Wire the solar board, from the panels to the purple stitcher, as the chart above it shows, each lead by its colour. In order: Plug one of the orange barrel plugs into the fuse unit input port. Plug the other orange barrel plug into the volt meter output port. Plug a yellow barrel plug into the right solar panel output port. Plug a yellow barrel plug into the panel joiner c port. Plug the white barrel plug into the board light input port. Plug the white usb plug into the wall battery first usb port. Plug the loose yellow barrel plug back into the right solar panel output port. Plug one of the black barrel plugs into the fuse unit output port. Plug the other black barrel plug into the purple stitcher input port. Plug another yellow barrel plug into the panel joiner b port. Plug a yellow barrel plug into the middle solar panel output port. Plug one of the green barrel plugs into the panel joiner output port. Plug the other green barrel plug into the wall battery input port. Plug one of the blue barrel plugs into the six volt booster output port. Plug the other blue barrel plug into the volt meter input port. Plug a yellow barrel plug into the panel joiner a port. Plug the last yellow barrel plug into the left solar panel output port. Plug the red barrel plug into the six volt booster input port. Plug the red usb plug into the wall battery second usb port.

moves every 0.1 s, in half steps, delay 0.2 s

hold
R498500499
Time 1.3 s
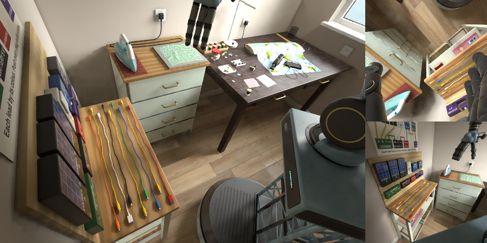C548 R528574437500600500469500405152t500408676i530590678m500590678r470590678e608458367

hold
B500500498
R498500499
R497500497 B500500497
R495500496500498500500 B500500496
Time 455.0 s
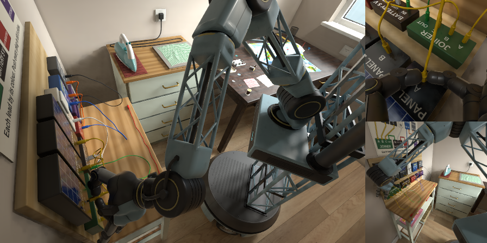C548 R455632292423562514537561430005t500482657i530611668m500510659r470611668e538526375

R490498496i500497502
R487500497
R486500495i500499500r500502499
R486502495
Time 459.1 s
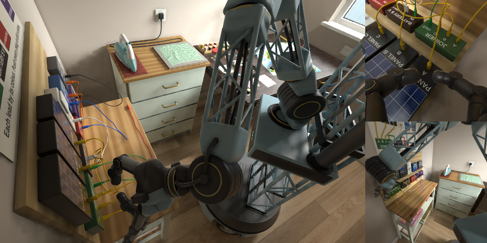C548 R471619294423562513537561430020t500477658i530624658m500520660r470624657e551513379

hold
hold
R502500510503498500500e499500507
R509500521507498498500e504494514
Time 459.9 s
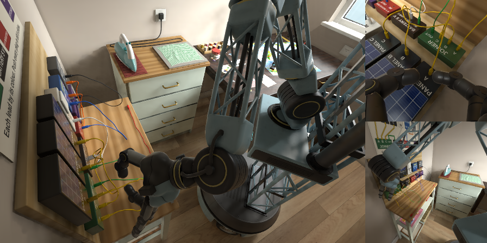C548 R474619300424564515541564435020t500477658i530624658m500520660r470624657e553511381

R538506594526492485500e544470541
R537508598527492484500e547470538
R529510597527490484500e543474532
R521514595527490484500e536478532
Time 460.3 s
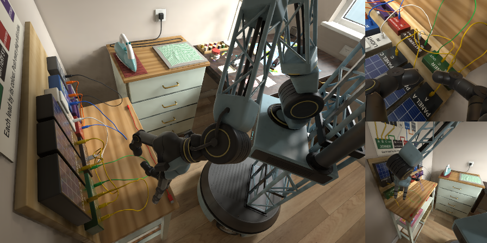C548 R483621322430567523552571453020t500477658i530624658m500520660r470624657e564503391

R507520599529490482500e523488528
R498526597527490481500e510498528
R488530596527490481500e498504530
R481532598527490481500e489510531
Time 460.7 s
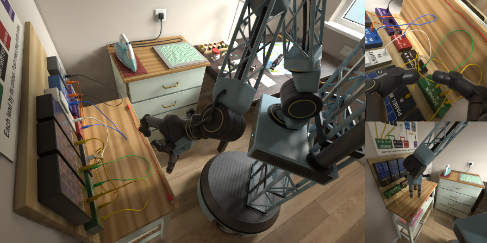C548 R485625343436570531564571473020t500477658i530624658m500520660r470624657e570500398

R477532597527490481500e484514531
R478532595527488481500
R478534595526488480500
R478534595526490480500
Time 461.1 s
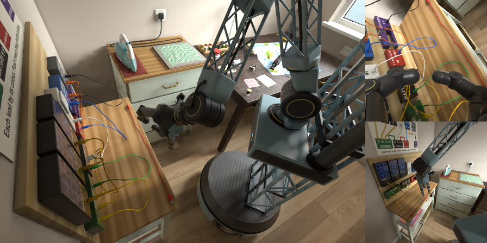C548 R481632365443571541576565493020t500477658i530624658m500520660r470624657e568502404

R477534597526488480500e477522533
R478534595524488478500e474524536
R478532598524490478500e475524534
R478534595524488478500e474526530
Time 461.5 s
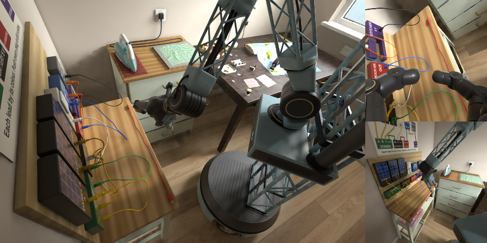C548 R477639383450572548584553510020t500477658i530624658m500520660r470624657e564505409

R476536591523488480500e472528529
R475538587521490482500e468532528
R468542576519490482500e462538525
R463546566517492483500e456544523
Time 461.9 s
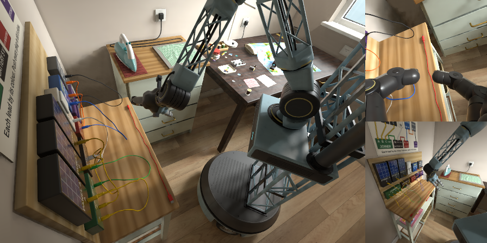C548 R472648406458570558591533526020t500477658i530624658m500520660r470624657e557512418

R459550557515494486500e449552519
R454556547513494488500e446556516
R450558542511494488500e446560514
R450560539511494488500e447562512
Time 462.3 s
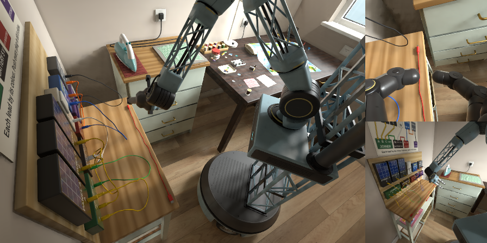C548 R463659419463568563592518534020t500477658i530624658m500520660r470624657e547523423

R449558540509494489500e450562509
R449558540509494489500e454562507
R450558539509494489500e455564506
R453556536509494489500e459562504
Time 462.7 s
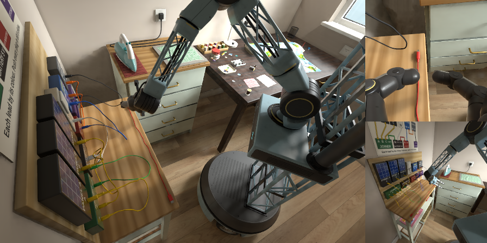C548 R454670428467567566592507539020t500477658i530624658m500520660r470624657e538533425

R457548531509496492500e465554501
R466538526508496494500e473544500
R476526516504496495500
R485516511501498498500
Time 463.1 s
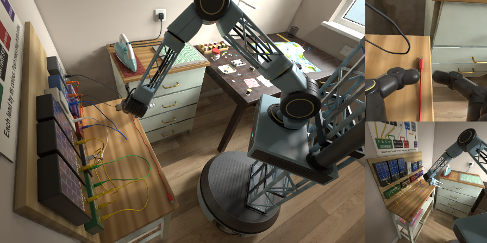C548 R444681436470565570591497542020t500477658i530624658m500520660r470624657e529546426

R493506505
hold
hold
hold
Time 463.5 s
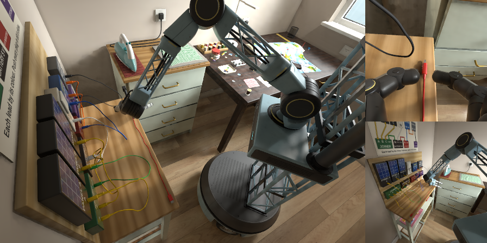C548 R441684438470564571590495543020t500477658i530624658m500520660r470624657e527551426

R497506503
R495510509
R493518518
R492524522
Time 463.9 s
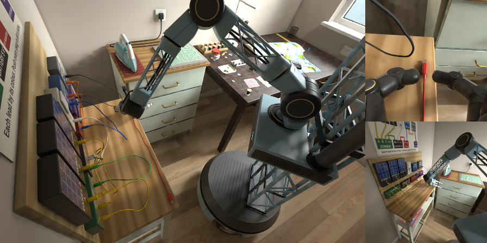C548 R441686439470565570590495543020t500477658i530624658m500520660r470624657e526552426

R491526519
R494524513
R498520506e493520508
R499516502
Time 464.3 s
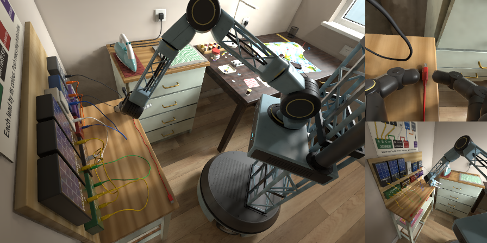C548 R439691442470564571590495543020t500477658i530624658m500520660r470624657e524556427

R499512502
R500508500
hold
Rt500499501
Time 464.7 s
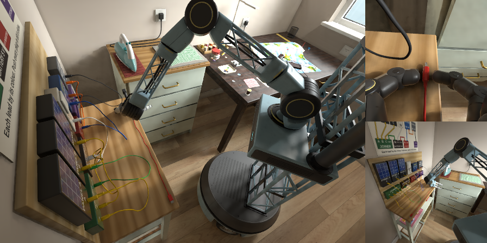C548 R439693443470564570590495543019t500478657i530624658m500520660r470624657e524558428

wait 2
Rt500502501i500501499m500497500
R501508498t500504501m500495500
R503510500
R503512500t500504500m500495500
Rm500495500
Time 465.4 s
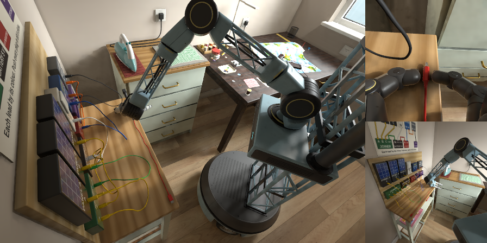C548 R439693443470564570590496543016t500479657i530623659m500518660r470624657e524558428

Rt500503500m500495500
Rt500503501m500495500
Rt500504501m500495500
R506506502t500499500m500499499
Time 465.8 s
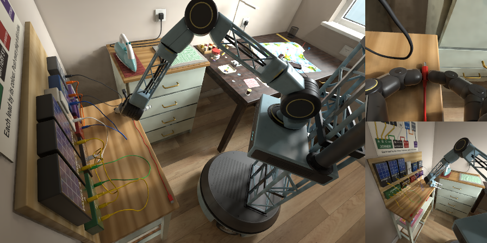C548 R438693442470564570590496543008t500481657i530623659m500512660r470624657e524559428

R505500504t500504498i500500499m500492495r500497503
R503492503t500509495i500496503m500485490r500494505
R500482500t500513493i500493506m500481488r500493506
R501472496t500510495i500493506m500486492r500492506
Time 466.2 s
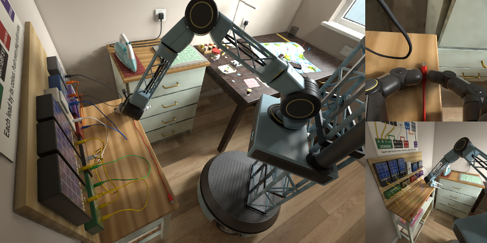C548 R439693443470565570590495543005t500481657i530621660m500510659r470623658e524558428

R504468495t500507497i500493505m500490495r500492506e510478501
R505464494m500491495r500492506e511476502
R505464494i500496503r500492505e513476498
R502466491i500496502r500492505e512476495
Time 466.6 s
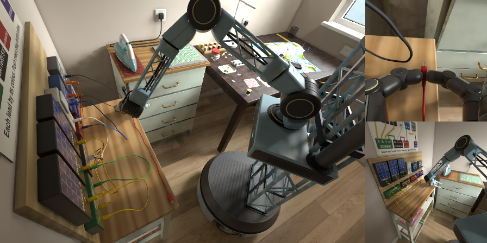C548 R439688442470564570590495543004t500482658i530612668m500510660r470615664e526554428

R502472494r500492505e510480495
R503482497i500499501r500492505e504490498
Ri500496502r500492504
Rr500493503
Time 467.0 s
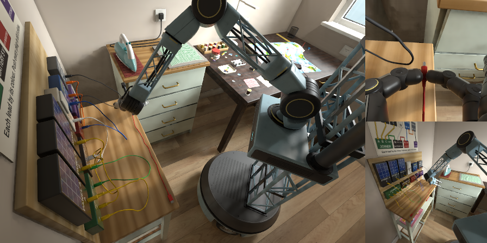C548 R440681441470564570590495543004t500482658i530606671m500510660r470606671e528549427

Ri500498501r500495502
R500498500i500497501r500496502
R500490497
R500478494501496498500
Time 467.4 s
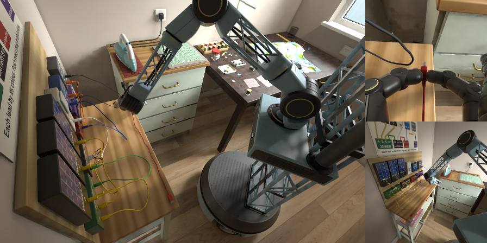C548 R440680441470564570590495543004t500482658i530603673m500510660r470596675e529548427

R496458489500492497500i500496502
R496440483500490494500i500495502
R496422478500488494500t500507496m500490495e535446496
R497416470500484494500m500491495e542442497
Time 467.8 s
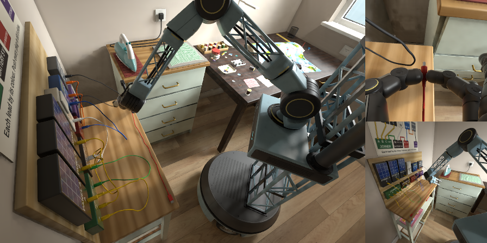C548 R440674439468565569588493546004t500482658i530598675m500510660r470594677e532542426

R502420464501478493500m500490495e544442496
R507432458501474490500t500508495m500487493
R509448453502470489500t500510494m500485491
R514460451504466490500t500511493m500483489
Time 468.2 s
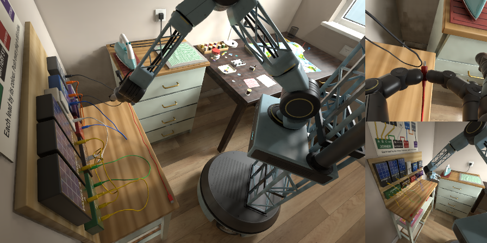C548 R439658433464566566582490556004t500482658i530595676m500510660r470594677e539532425

R516466448505464491500t500512492m500482488
R518468446505464491500t500514491m500480486
R516470445507464492500e535466493
R518474446507464492500t500515491m500478486
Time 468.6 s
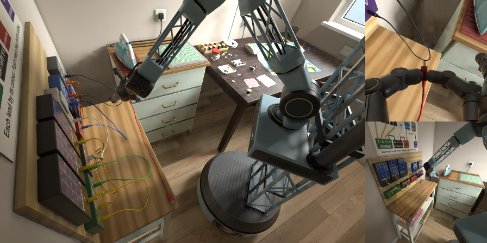C548 R442649422453567557565482574004t500482658i530595676m500510660r470594677e547522422

R521482449508466494500
R520488446510466495500
R520498446511464496500
R521504449513464498500
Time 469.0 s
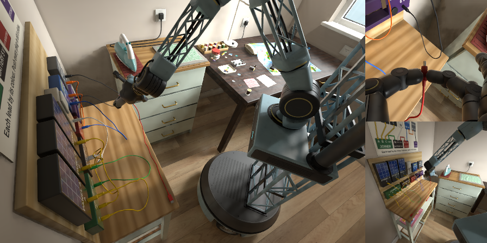C548 R445643410443567547542474587004t500483658i530595676m500510661r470594677e554515420

R522508450514464499500e507492495
R523508449513466501500e504496498
R523508449514466502500e503494487
R522508447516466503500e504486461
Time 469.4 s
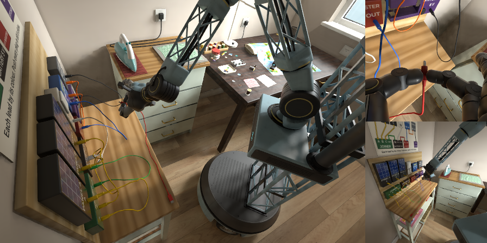C548 R449643398433564537517464592004t500483658i530595676m500510661r470594677e557512417

R522510447517468504500e502484443
R523510449517468504500e500490452
R522508450519468506500e494498473
R521508452519470506500
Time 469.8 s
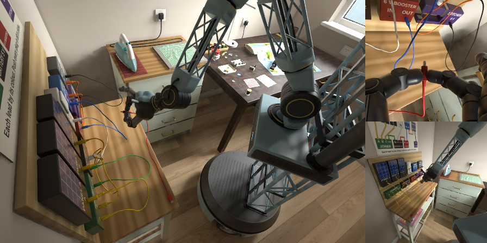C548 R454645386424559527495453588004t500483658i530595676m500510661r470594677e558510410

R521510449520470507500e485506474
R521510449520472507500e486506461
R518508458518476507500e486506467
R515506468515480507500e487508481
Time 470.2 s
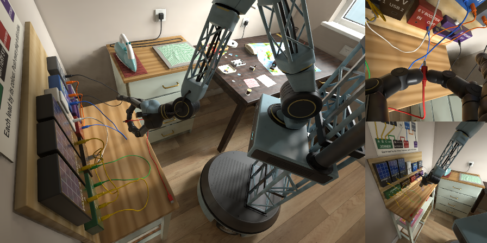C548 R459647374415551515476438575004t500483658i530595676m500510661r470594677e555510402

R510504477510486506500e488508492
R506502484506492502500
Rt500513492i500499500m500480488
Rt500510494i500498501m500485491r500498501
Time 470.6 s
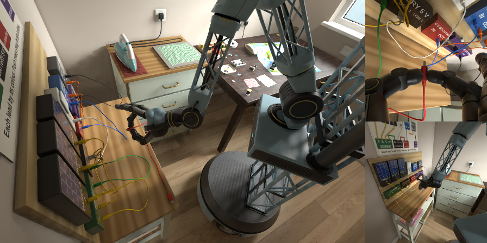C548 R461648366412546509470430565004t500483658i530595676m500510661r470594677e553511399

R502500501500500500500t500507496m500489494
Rr500499500
R500500500i500501500r500501500
R496504499
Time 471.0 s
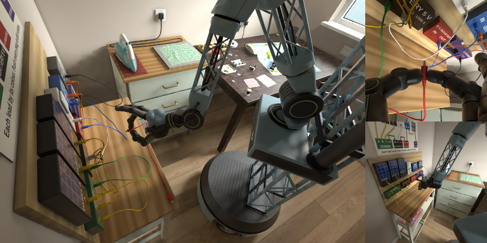C548 R462648366412546508469430564004t500483658i530593677m500510661r470593677e553511399

R491512495e489508482
R485522490e479514469
R479528482e469524468
R470536477e463530457
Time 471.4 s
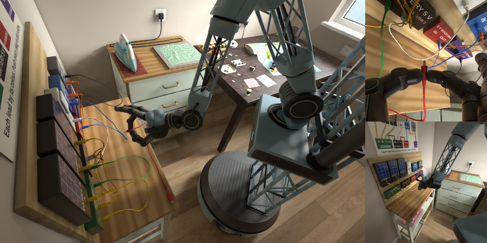C548 R461649366412546508469430564004t500483658i530594677m500510661r470594677e552512397

R466542475e460536455
R461542474t500508495m500488493r500500499e462538459
R459538477t500510494m500486491e468534454
R456528483t500511493m500484490r500501499e473530464
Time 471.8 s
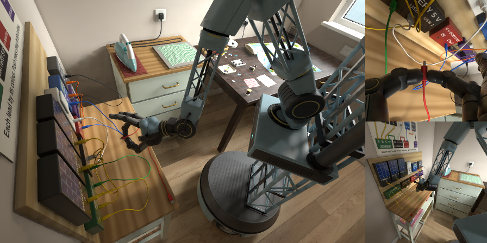C548 R455657361412546508469429564004t500483658i530594677m500510661r470594677e544518389

R457520489t500512493m500482489e477524480
R456514502t500513492m500480487e485518481
R455508509t500515491m500477484e493512475
R456502514
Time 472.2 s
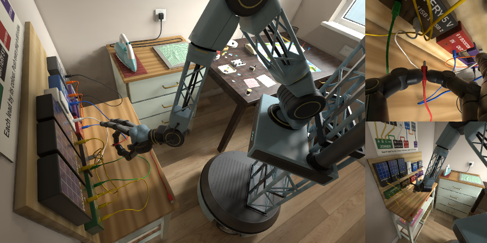C548 R444664358412546508469429564004t500483658i530594677m500510661r470594676e537526381

R456498523
R458498530
R461498530501502498500t500512493i500499500m500481488r500499501
R462498528t500509495i500497501m500486492r500497501
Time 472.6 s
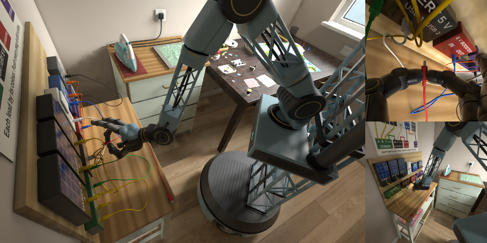C548 R434665361412546508469429564004t500483658i530594677m500510661r470595676e536528381

R462496528501502498500t500508496i500499500m500487493r500498501
R462496525501504498500
R466498521501504496500i500501499r500502499e498504490
R471498515501504496500e500502479
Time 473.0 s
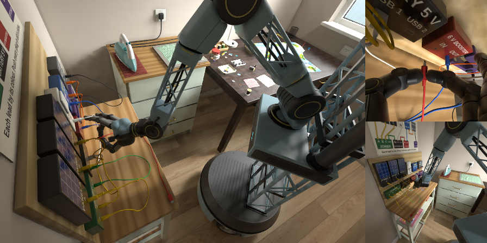C548 R427665367412547510469429563004t500483659i530592677m500510661r470592677e535529382

R478496510t500509495i500502500m500486492e501502474
R485498505501502498500t500508495i500501500m500487492e499502480
R489500504501502498500e498502490
R496500502501502498500e500500494
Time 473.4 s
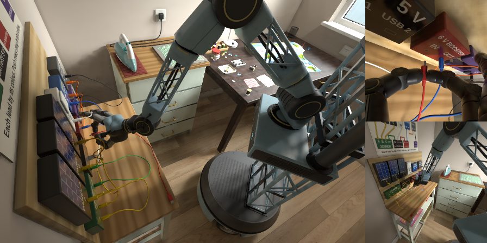C548 R420664370414549513469429564004t500483659i530594676m500510661r470594676e534530378

hold
hold
hold
R497498497500502497500
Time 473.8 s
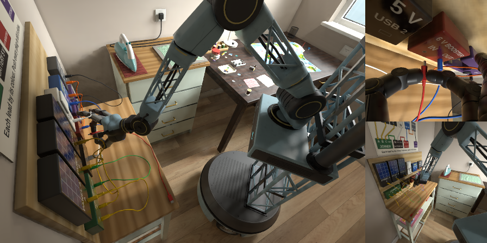C548 R419664371414549514469429564004t500483659i530594677m500510661r470594676e534530377

R492498493502502494500e506498466
R488498489504504493500t500509495i500501500m500486492e509500450
R485496487504504493500e508502448
R485496490t500510494m500484490e506504460
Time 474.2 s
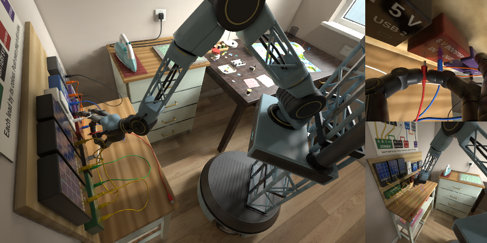C548 R418664370416552515468429563004t500483659i530594677m500510661r470594676e535530371

R488496492500500500500t500512493m500482489e502504473
R494498495500498503500t500511494i500499500m500483490e499504486
R497496495499496504500t500508495i500498500m500487492r500499501e498502499
R497496495498494506500t500509495i500499500m500486492e498502506
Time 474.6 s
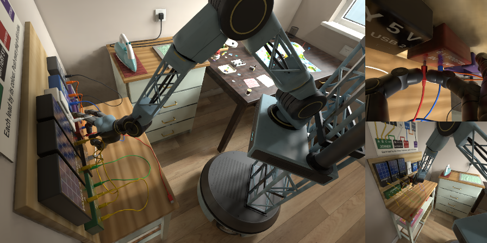C548 R415664368417553517467430563004t500483659i530595677m500510661r470594676e536530366

Rt500511494m500484490r500500501
Rt500512493i500501500m500482488r500501500
R497498497t500513492m500480487
Rt500515491m500478485
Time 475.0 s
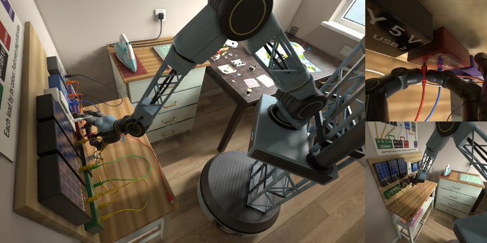C548 R415663367415551514468429563004t500483659i530593677m500509662r470594677e536530366

Rt500516490m500476483
Ri500501499m500477484r500501499
R500500500t500511493i500508496m500484488r500508496
Rt500502497i500519489m500498495r500517491
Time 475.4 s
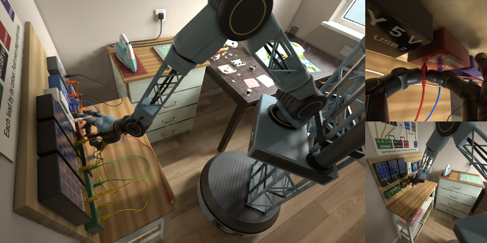C548 R415663367415551514468429563003t500483659i530594677m500510662r470595677e536530366

R500502503499498502500t500496498i500522487m500509498r500527482
R500504503t500495499m500511499r500521484
R500506506499498502500t500494500i500513490m500511501r500514489
R499508504497496503500t500497501i500509492m500505501
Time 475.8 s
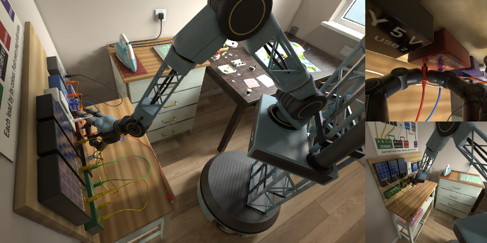C548 R415663367415550513468429563008t500482657i530613666m500513659r470615665e535531367

R499508504497496503500m500501500
R499506504499496502500m500499500
hold
Ri500501500
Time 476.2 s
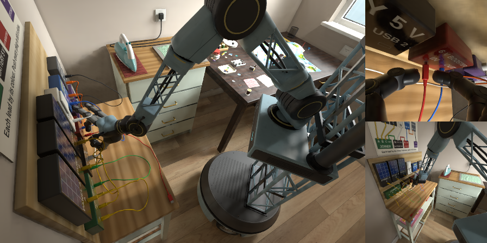C548 R414665368414549510467429563020t500478658i530624657m500521660r470625657e534532370

hold
hold
hold
R500500503
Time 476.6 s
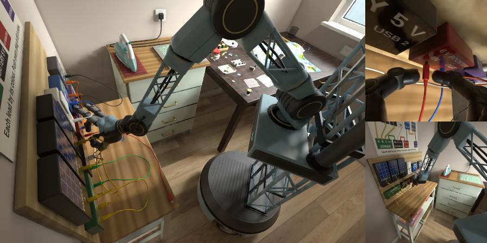C548 R414665368413549510467429562019t500477658i530626656m500520660r470625657e534532371

hold
R499500502
R499500502
hold
hold
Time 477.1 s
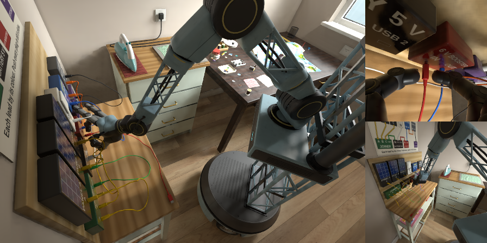C548 R414665369413549510467429562019t500478658i530625657m500520660r470625657e533532371

Rt500502500m500498500
Rt500505500m500495500
hold
Rt500505500m500495500
Rt500499500m500495500
Rt500499500m500499500
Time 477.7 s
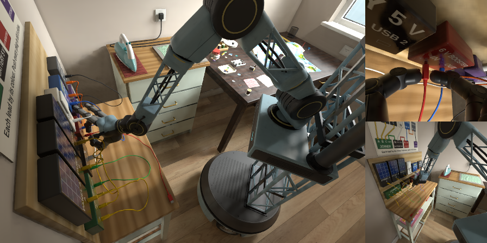C548 R414665369413549510467429562011t500481658i530625657m500516660r470625657e533532371

Rt500505497i500498502m500492496r500498502
Rt500511494i500494505m500485491r500494505
Rt500515492i500491508m500479487r500492507
Ri500492507r500492506
